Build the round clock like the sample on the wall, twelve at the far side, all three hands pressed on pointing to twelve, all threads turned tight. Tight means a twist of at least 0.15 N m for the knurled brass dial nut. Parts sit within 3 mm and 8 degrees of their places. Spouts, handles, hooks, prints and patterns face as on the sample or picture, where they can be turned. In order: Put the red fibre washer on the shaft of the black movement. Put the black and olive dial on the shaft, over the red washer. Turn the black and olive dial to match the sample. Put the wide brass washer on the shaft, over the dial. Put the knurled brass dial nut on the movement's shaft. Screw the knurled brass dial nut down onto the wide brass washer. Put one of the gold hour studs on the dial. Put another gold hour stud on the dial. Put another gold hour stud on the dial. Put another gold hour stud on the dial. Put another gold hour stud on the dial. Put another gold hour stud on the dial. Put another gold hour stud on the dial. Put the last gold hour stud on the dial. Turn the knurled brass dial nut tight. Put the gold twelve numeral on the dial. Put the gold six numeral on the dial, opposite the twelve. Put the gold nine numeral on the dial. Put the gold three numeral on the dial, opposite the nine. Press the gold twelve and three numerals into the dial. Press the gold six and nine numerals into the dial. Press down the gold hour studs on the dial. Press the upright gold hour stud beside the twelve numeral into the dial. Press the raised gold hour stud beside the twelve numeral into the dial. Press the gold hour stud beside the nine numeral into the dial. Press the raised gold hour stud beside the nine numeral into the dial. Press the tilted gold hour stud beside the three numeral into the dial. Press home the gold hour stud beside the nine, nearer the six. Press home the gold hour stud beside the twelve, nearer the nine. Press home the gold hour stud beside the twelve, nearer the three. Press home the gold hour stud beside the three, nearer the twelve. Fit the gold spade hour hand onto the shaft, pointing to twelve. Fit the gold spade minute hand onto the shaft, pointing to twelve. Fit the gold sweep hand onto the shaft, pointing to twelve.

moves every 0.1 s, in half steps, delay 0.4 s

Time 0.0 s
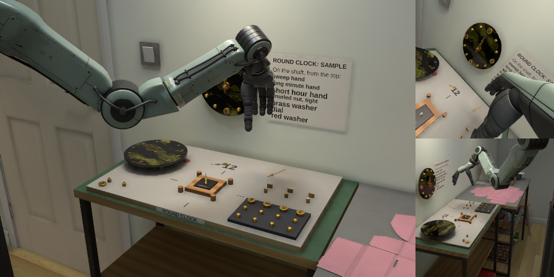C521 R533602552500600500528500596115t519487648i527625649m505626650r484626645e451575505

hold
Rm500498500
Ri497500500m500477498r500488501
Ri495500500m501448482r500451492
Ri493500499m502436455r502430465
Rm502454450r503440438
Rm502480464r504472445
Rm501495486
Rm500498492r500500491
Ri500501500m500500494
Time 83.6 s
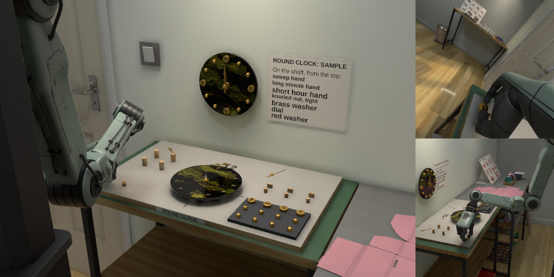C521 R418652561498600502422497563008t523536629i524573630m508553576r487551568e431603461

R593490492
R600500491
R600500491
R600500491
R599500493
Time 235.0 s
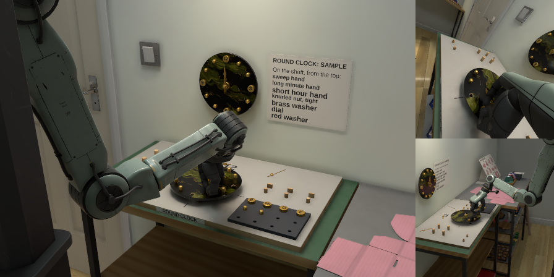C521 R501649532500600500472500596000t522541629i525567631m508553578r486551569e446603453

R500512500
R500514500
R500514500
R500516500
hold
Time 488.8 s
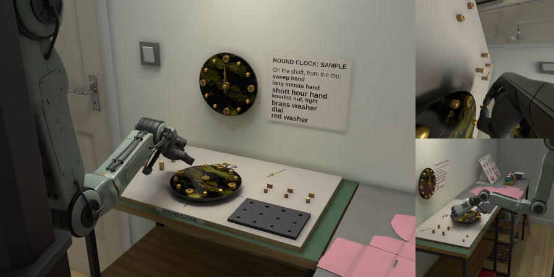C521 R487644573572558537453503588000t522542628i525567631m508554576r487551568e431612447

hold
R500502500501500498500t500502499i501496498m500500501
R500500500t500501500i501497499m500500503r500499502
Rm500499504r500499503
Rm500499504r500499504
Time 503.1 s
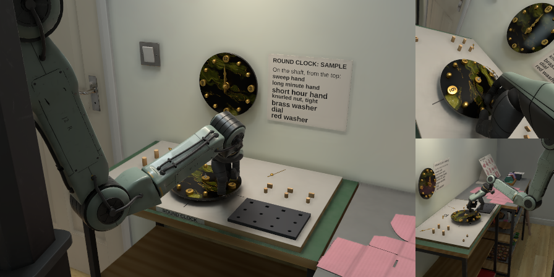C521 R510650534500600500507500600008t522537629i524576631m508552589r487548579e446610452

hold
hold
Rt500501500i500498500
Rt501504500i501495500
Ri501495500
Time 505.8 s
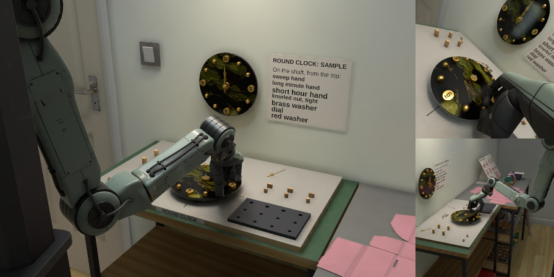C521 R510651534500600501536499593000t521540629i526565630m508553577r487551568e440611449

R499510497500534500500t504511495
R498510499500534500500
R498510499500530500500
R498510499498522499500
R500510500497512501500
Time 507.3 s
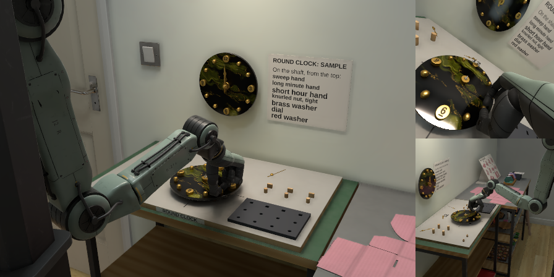C521 R511651534500600500543500590001t524540629i525566631m508554576r486552568e439611449

R497510501499430502500
R497508501499454502500
R498508499499482502500
hold
Rt498510496
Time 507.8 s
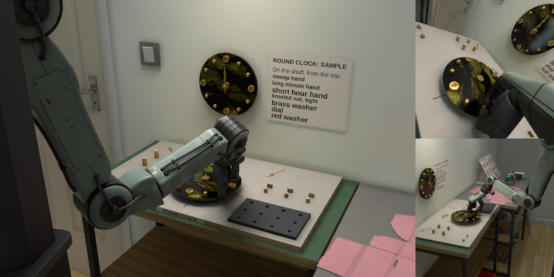C521 R511652534501600501487500599000t525541628i525566631m508554576r486552568e452608456

Rt498508497i501493497
R498504499t500503499i501497499
R497498501t501500500i500500499
R499494502t501499500i500501500
R500492500t500499500
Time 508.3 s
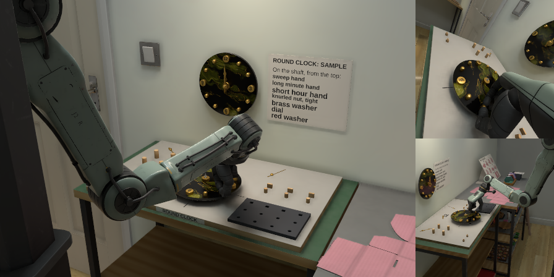C521 R510652535500600500473500596000t525541628i525566631m508554576r486552568e454607457

R500488500t500498500i500502500
R500484500t499497500i499505500m500499503r500499503
R502480501t498495500i499508500m500498508r500499506
R502476501t498497500i499507500m500498509r500499506
R500480500m500500508r500499506
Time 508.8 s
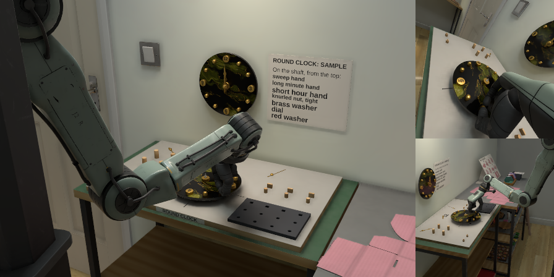C521 R510650535500600500473500596002t525540629i525567631m508554576r486552568e454607458

Rt499501500m500501506r501498505
Rt499502500r501498505
hold
hold
R493500505500494500500
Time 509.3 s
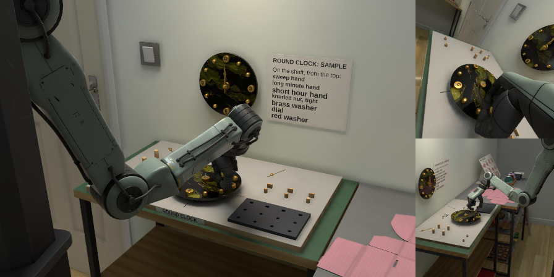C521 R510645535500600500473500596009t523536629i523576631m508552587r486550576e455607458

R482500510500486500500
R472502516500478500500
R464502518500472500500
R459500522500468500500
R458500524500466500500
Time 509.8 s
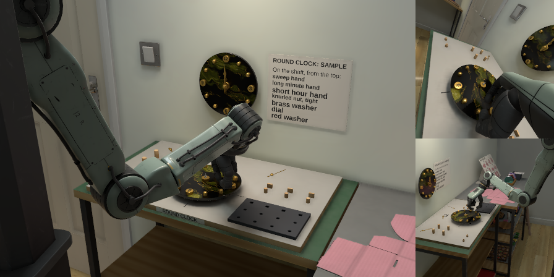C521 R509645535500600500470500595008t522537628i523576631m508553589r487549579e455607459

R458502524500466500500
R458502524501466503500
R458502524501466503500
R458500524500466500500
R458500524500468500500
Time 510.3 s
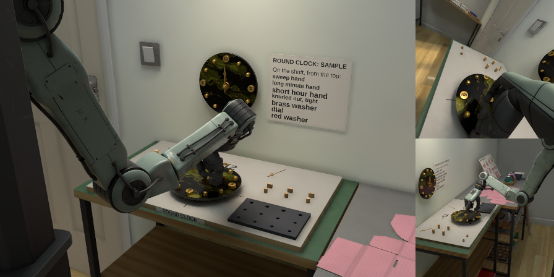C521 R499646541501600500444500583008t522537628i523576631m508553589r487549579e456605464

R458500524500468500500
R456502523500466500500
R458502524499466502500
R464500523499470502500
R468500519502476501500
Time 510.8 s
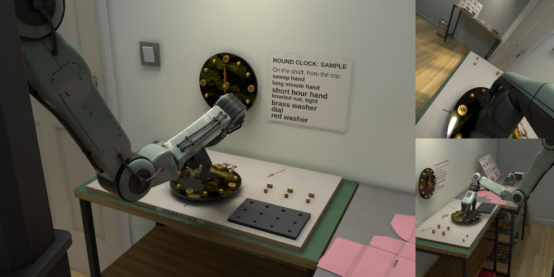C521 R487646548500600500421500561008t522537628i523576631m508553589r487549579e457602471

R477500512502482501500
R484500507500488500500
R493500505500494500500
R499500502
hold
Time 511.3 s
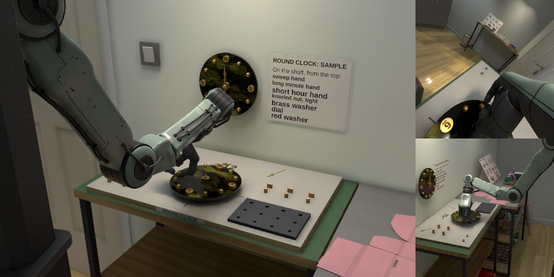C521 R477646553500600500407500537008t522537628i523576631m508553589r487549579e457600479

hold
R500508500
R499516502
R499518502
R500516500
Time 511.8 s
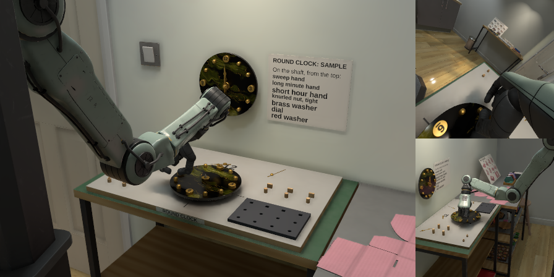C521 R476646554500600500406500533008t522537628i523576631m508553589r487549579e457599479

R500510500
R500506500
hold
hold
hold
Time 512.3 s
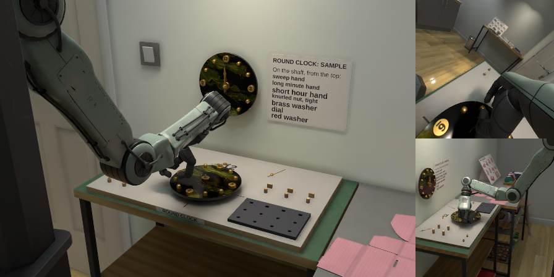C521 R475651554500600500406500533008t522537628i523576631m508553589r487549579e456599479

Rt500502500i500496499
Rt500503500i501494499
Rt500503500i501495500
Ri501495500
Rt500502500i500495500
Rt500503500i500495500
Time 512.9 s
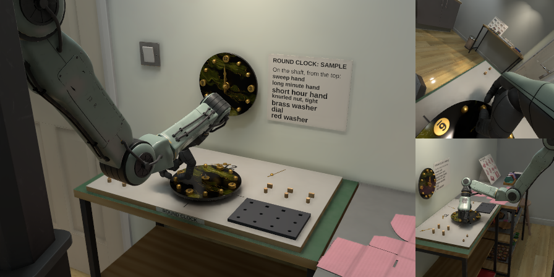C521 R476651554500600500406500533005t522539628i524573630m508553589r487549579e456599479

Rt500504500i500495500
Rt500501499i500499499
R500502500t501504498i501496497m500500498r500500498
Rt501507496i502493495m500500496r500500496
Rt501508496i502492495
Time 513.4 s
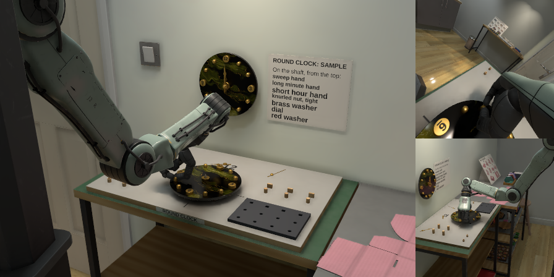C521 R475651554500600500406500533000t522541629i524567632m508553589r487549579e456599479

Rt501507497m500500496r500500496
Rt500504498i500495497m500500496r500500497
R501504498t500503499i500496498m500500496r500500497
R502506497500504500500m500500496r500501497
R502506497500512500500m500500496r500501497
R502508497500526500500t501504498i501495497r500501497
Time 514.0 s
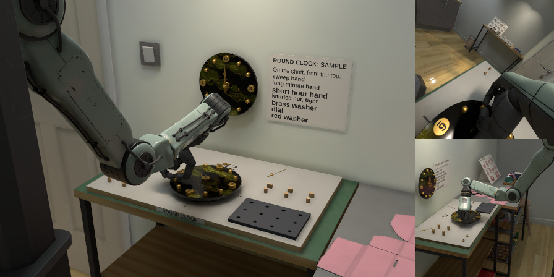C521 R476651554500600500406500533000t523542628i525567631m508553584r487549574e456599479

R504510498499542502500t501505498i501494497m500501497r500501497
R504510498499552502500i501493497
R502510497500554500500t502506498i502492496m500501498r499501498
R502510497500554500500t503507498i502491496r499501499
R502510497500550500500
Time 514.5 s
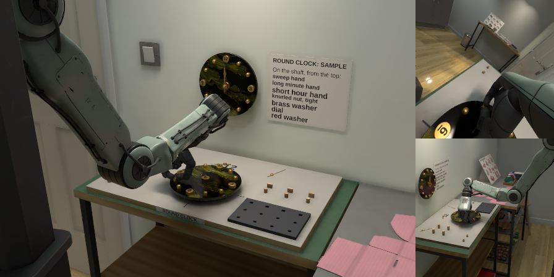C521 R476651554500600500411500546000t521542628i525568630m508553578r487550570e454602475

R499508497500538500500r500501500
Rt503508497
hold
hold
R498510499500474500500
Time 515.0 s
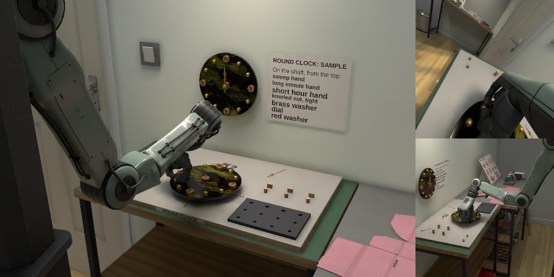C521 R476651554500600500442499582000t521541628i526567630m508554576r486551567e447607464

R497510498498446499500
R497512498498432499500
R497512498499428502500
R498510496499430502500
R498510496497438501500
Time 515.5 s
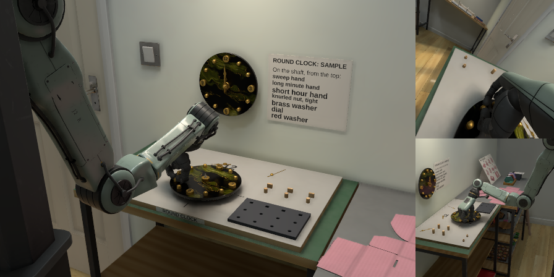C521 R476651554500600501435499576000t522541628i525567630m508554576r486552568e450606468

R498510496498462499500
R499510497500486500500
hold
hold
R500504500t500504499i500496498
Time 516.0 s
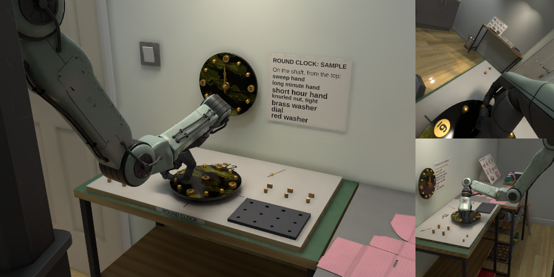C521 R476652554500600500403500526000t524541628i525567630m508554576r486552568e457598481

R500498500t501500500i500499500
R500496500t500499500i500501500
R500492500
R499488502t500498500i500502500
R499484502t499496500i499507500m500499505r500498504
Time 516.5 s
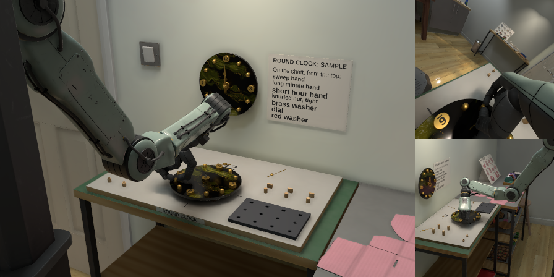C521 R476651554500600500403500523000t524541628i525567630m508554576r486552568e458598481

R500478500t499496500i499507500m500498509r500499506
R500474500i499506500m500498509r500499506
R500484500t499500500m499500507r500499507
Rm499500505
R500500500r500498505
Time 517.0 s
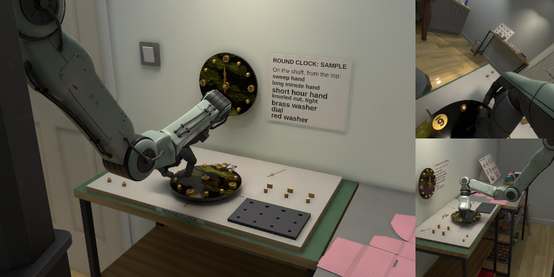C521 R476648554500600500403500523005t524538628i525572630m509553579r486551570e458598482

Rm500500502
R501500503
R510500511500506500500
R521500519500514500500
R533502531500522500500
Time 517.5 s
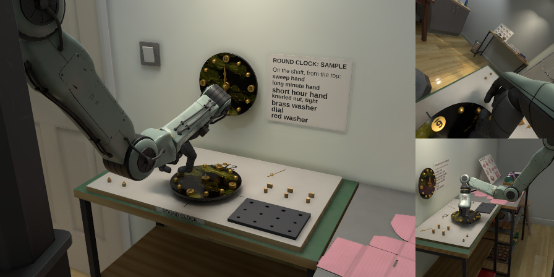C521 R476645554500600500403500523008t522537628i524576630m508552589r486548579e458598482

R541504540500526500500
R545502545500530500500
R545502545500532500500
R547500546501530498500
R547500546501530498500
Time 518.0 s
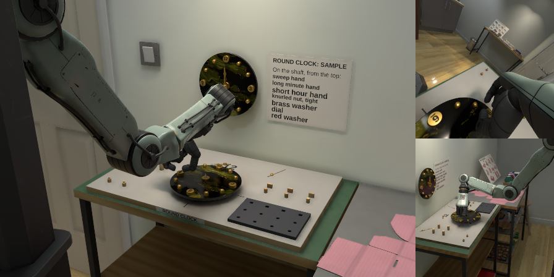C521 R482646561499600500407500538008t522537628i524576630m508552589r486548580e462594485

R542502539501528498500
R535502532503524499500
R524500523503516499500
R512500514501510498500
R507500509
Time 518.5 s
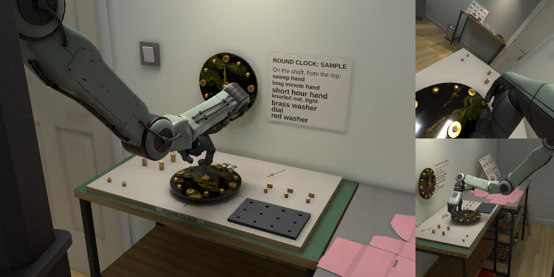C521 R495646573499600499422500562008t522537628i524576630m508552589r486548580e469587491

hold
hold
hold
R498508499
R497516498
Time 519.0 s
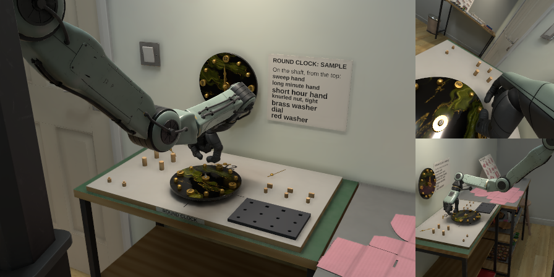C521 R498646577499600500427500569008t522537628i524576630m508552589r486548580e471585493

R496518500
R497516501
R500512500
R500506500
hold
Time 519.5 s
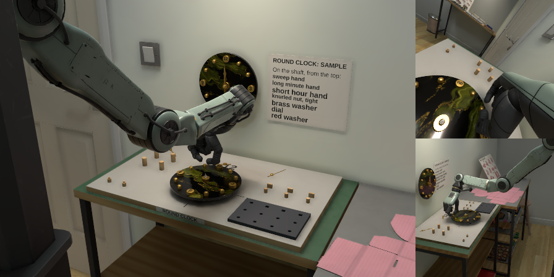C521 R498649576500600500427500569008t522537628i524576630m508552589r486548580e470586492

hold
R500500500t500503500i500497500
Rt500504501i500495501
hold
Rt500502500i501495500
Rt500497500i501494500
Ri501494500
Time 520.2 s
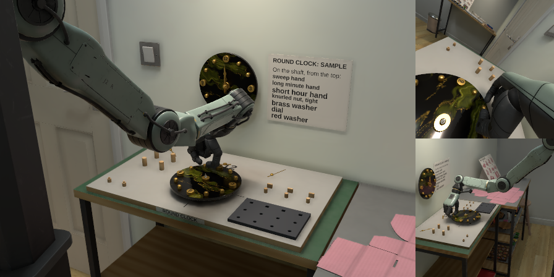C521 R498651577500600500427500569006t522539628i524574630m508552589r486548580e470586493

Ri500495500
Rt500502500i500499499
Rt500505498i500497497m500500498r500501498
Rt500505498m500500497r500500497
Rt500505498i500496498m500500496r501500496
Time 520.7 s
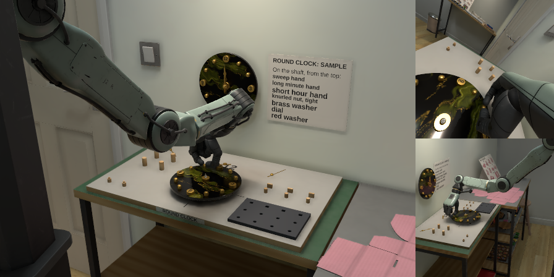C521 R498651577500600500427500569002t522538629i525567632m508552589r486548580e470586493

Ri501495498m500500496r500500496
Rm500500496
Rt500506498i501494497m500500497r500501497
R501502498t501507498i501493497m500500497r500501497
R501504498
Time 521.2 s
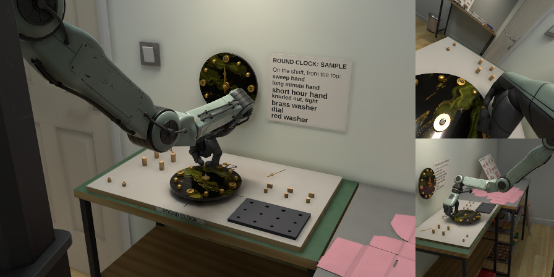C521 R498651577500600500427500569000t522540628i525566631m508552586r487548576e470586493

R504506498500502500500t501507497i502492495m500501497r500501498
R504508498500506500500
R502510497500520500500t501508497i502490495m500501497r500501498
R502510497500538500500
R503512495500554500500m500500498r500501497
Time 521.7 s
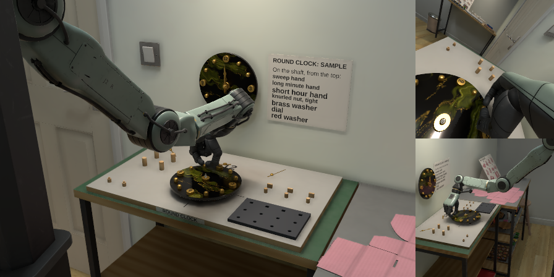C521 R498651577500600500427500569000t522541629i525566631m508553581r486550572e471586492

R502512497500566500500
R500512496500572500500
R500512496500572500500
R500512496500570500500
R498512496500566500500t504509496m500501499
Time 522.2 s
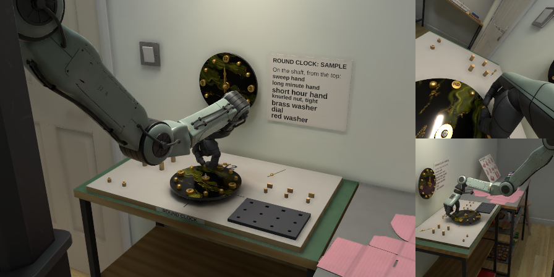C521 R499651576500600500453500588000t521541628i525567631m508554577r486551568e463595483

R498512496500564500500
R498512496500562500500
R498512496498560499500
R496512495498560499500
R495510497500544500500
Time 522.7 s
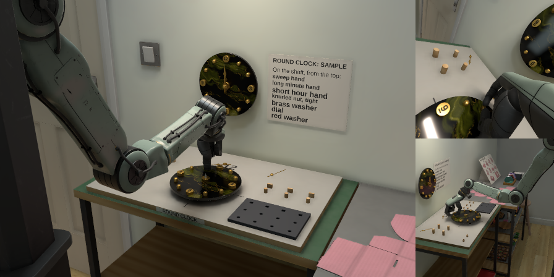C521 R499651576500600501516499599000t519541628i525566631m508554576r486551568e450603474

R496510500498520499500
R497510498498506499500
hold
Rt506510496
R496510500498486499500
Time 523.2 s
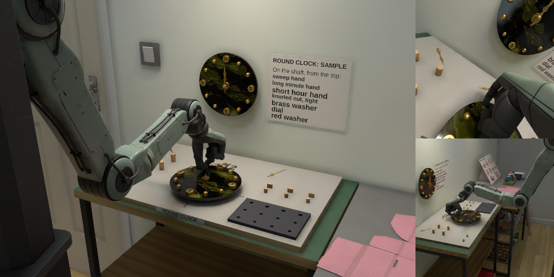C521 R499651575500600501560499580000t519541628i525566631m508555576r486551568e445605473

R495512501498462499500
R495512501499448502500
R496512500499442502500
R497512501499440502500
R495512501499438502500
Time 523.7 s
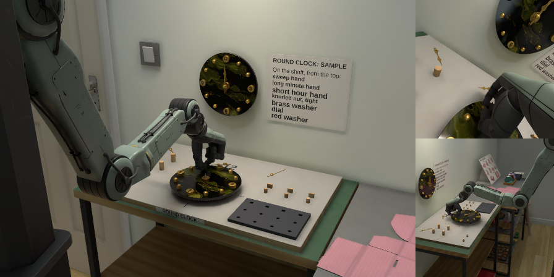C521 R499651575501600501554499584001t520540628i525566631m508555576r486551568e446605472

R495512501499436502500
R494512499499432502500
R495512497500432500500
R497512498500450500500t499509497
R495512497499478502500
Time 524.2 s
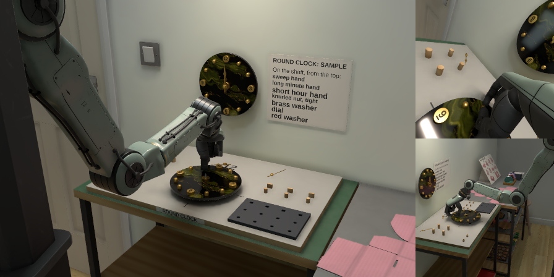C521 R499651576500600501502499600001t525540628i525566631m508555576r486551568e455601477

R496512495
hold
Rt499508497i502492495
R498508496t500504499i501496498
R498502496t500499500i499500500
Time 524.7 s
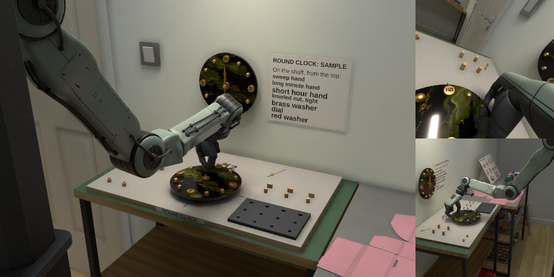C521 R499651577500600501462499592001t525541628i525566631m508555576r486551568e462596482

R498496499i499500500
R498494499t500498500i500501500
R500490500t500498500i500501500
R500486500t500497500i500502500
R499478502t499495500i499508500m500499506r500498505
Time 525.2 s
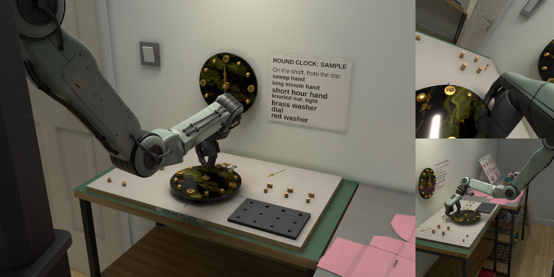C521 R499651576500600500462500592001t525540628i525567631m508555576r486551568e462596482

R499474502t498496500m500498509r500497508
R500480500t498499500m500498509r500497508
Rm500500507r500499507
Rt499502500m500500505
hold
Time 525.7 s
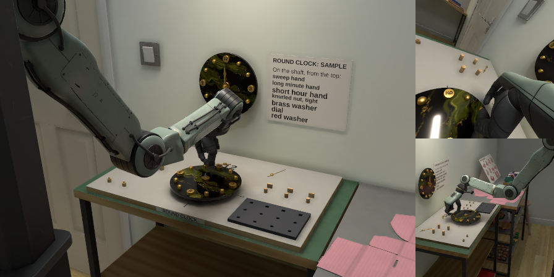C521 R498646576500600501462499592009t524535628i524574631m508553581r486549572e462596482

Rr500500501
R505500499500494500500m500500501r500500501
R514500492500488500500
R524500486500480500500
R532502481500472500500
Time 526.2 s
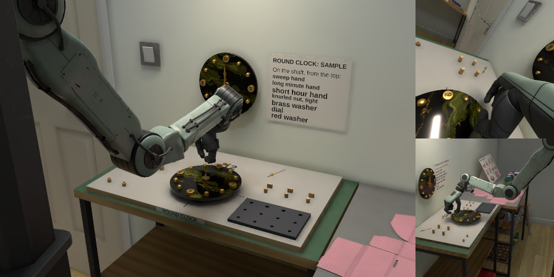C521 R499645576500600501462499592008t523537628i524576631m508552589r486548579e462596483

R537502480500468500500
R538504478498468499500
R540502479498468499500
R538502478500468500500
R535500479499470502500
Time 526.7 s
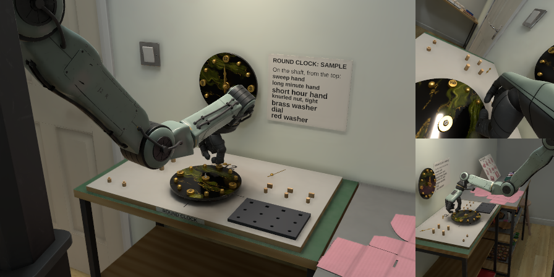C521 R505646572500600501443499582008t523537628i524576631m508552590r486548580e470590486

R529500482499474502500
R521500487500482500500
R514500492498488499500
R506506497498494499500
R503514499
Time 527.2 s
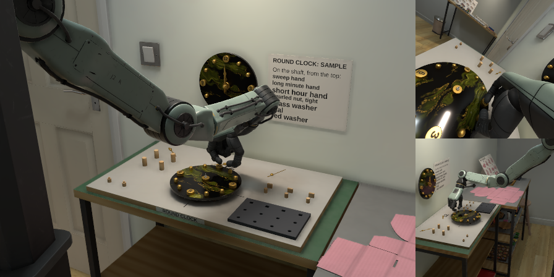C521 R515646567499600501422499563008t523537628i524576631m508552590r486548580e482578492

R500518500
R500516500
R500512500
R500508500
hold
